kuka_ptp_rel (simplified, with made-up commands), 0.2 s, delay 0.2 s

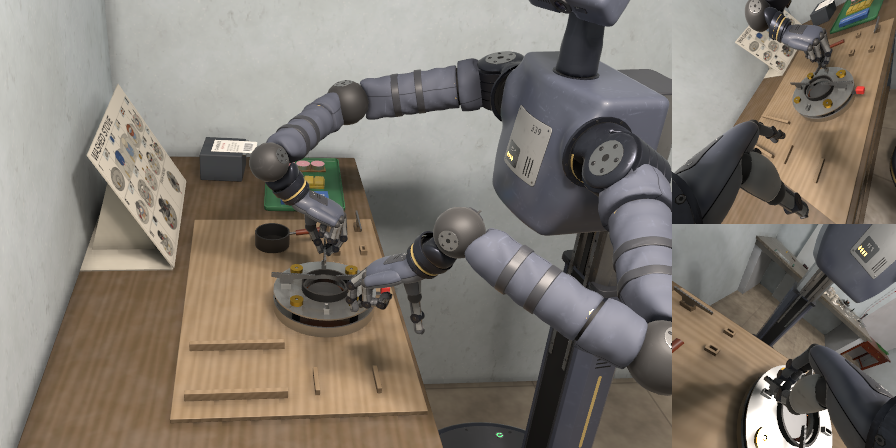R joints 75 24 -84 76 113 -104 -114, 464 -105 963, -5 1 -100, -98 19 5, 0, tips 15 40 124, 24 54 126, 6 53 125, -10 43 56, -22 42 50. L joints 34 64 -33 128 72 -69 5, 438 214 1022, 0 0 -100, -70 72 0, 96, tips 15 9 124, 23 -102 126, 6 -104 125, -10 -40 66, -22 -39 59. Torso joints 756. Base. Camera 798 1145 1732, -24 -84 -48, -97 24 5

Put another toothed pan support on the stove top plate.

R: PTP_REL {A1 -0.56, A2 0.06, A3 0.24, A4 -0.32, A5 -0.12, A6 0.60, A7 -0.86}
L: PTP_REL {A1 -0.26, A2 0.27, A3 0.15, A4 -0.27, A5 0.32, A6 0.37, A7 -0.43}
L: GRIP(95.5)
